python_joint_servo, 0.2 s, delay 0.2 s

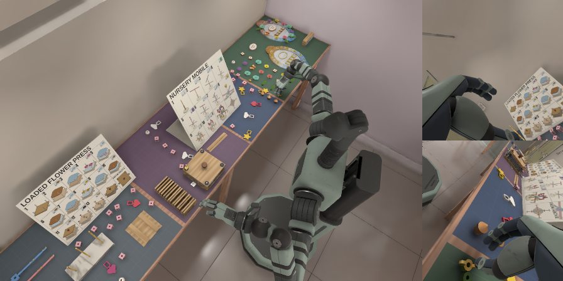R joints 127 76 -9 44 -6 -82 -122, 321 -635 42, 0 2 -100, 48 88 1, 20, tips 12 23 105, 20 56 105, 5 56 105, -8 34 55. L joints 156 101 83 138 73 15 -54, 421 367 387, 71 0 -71, -71 -1 -71, 63, tips 12 -1 105, 20 -77 105, 5 -77 106, -8 -34 55. Torso joints 669. Base. Camera 324 703 1407, 17 -51 -84, -93 -37 4
right.servo_j([2.221, 1.318, -0.149, 0.771, -0.111, -1.424, -2.133])
right.gripper.move(0.020)
right.move_thumb(0.012, 0.023, 0.105)
right.move_index(0.020, 0.056, 0.105)
right.move_middle(0.005, 0.056, 0.105)
right.move_ring(-0.008, 0.034, 0.055)
left.servo_j([2.728, 1.756, 1.450, 2.416, 1.267, 0.259, -0.948])
left.gripper.move(0.063)
left.move_thumb(0.012, -0.001, 0.105)
left.move_index(0.020, -0.077, 0.105)
left.move_middle(0.005, -0.077, 0.106)
left.move_ring(-0.008, -0.034, 0.055)
torso.move(0.669)
base.move(0.000, 0.000, 0.000)

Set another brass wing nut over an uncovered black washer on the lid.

right.servo_j([2.019, 1.341, 0.040, 0.651, -0.102, -1.480, -2.162])
right.move_middle(0.006, 0.055, 0.105)
right.move_ring(-0.009, 0.034, 0.055)
left.servo_j([2.727, 1.756, 1.450, 2.416, 1.267, 0.260, -0.947])
left.move_thumb(0.013, -0.001, 0.105)
left.move_index(0.020, -0.076, 0.105)
left.move_ring(-0.008, -0.034, 0.056)
